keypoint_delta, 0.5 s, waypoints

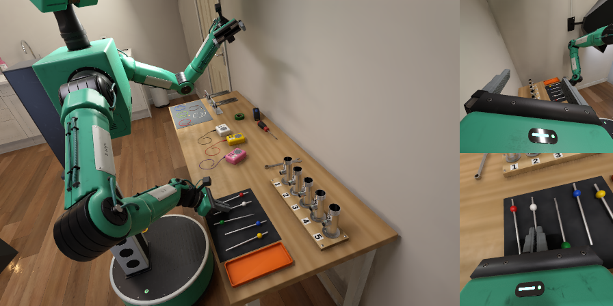R -104 678 647, 71 67 21, 28 0 -96, 4. L -21 171 1087, 15 7 -99, -91 39 -11, 110. Camera 1497, -7 56 83, 99 13 0

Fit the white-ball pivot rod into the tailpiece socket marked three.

R528451487500500496498500505 L500500500500500500500500500
